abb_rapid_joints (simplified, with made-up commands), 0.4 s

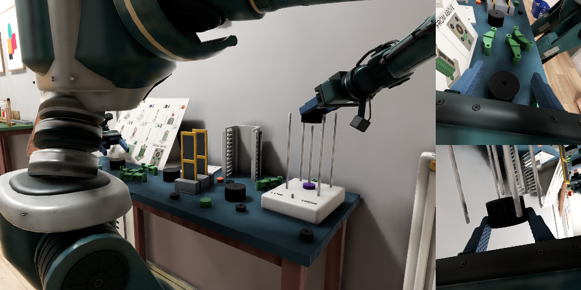R joints 77 75 -91 112 -36 31 -72, 465 -183 248, 35 84 -41, -93 38 0, 57. L joints 54 74 -120 40 -1 104 -154, 249 525 72, 2 -92 -40, -100 -3 1, 79. Torso joints 396. Base. Camera -184 -521 285, 67 72 -18, 73 -68 0
T_ROB_R: MoveAbsJ [76.7,74.6,-91.3,111.5,-36.3,30.7,-72.0], v10, fine, tool0;
T_ROB_R: g_MoveTo 57.2;
T_ROB_L: MoveAbsJ [53.8,74.3,-120.4,40.0,-1.0,104.3,-153.9], v10, fine, tool0;
T_ROB_L: g_MoveTo 79.0;
Set_torso [396.0];
Set_base [0.0,0.0,0.0];

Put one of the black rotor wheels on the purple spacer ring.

T_ROB_R: MoveAbsJ [78.0,73.9,-94.4,110.9,-34.8,29.8,-74.1], v40, fine, tool0;
T_ROB_R: g_MoveTo 52.9;
T_ROB_L: MoveAbsJ [53.7,74.3,-120.4,39.9,-1.0,104.3,-153.9], v10, fine, tool0;
Set_base [-0.1,0.2,0.0];
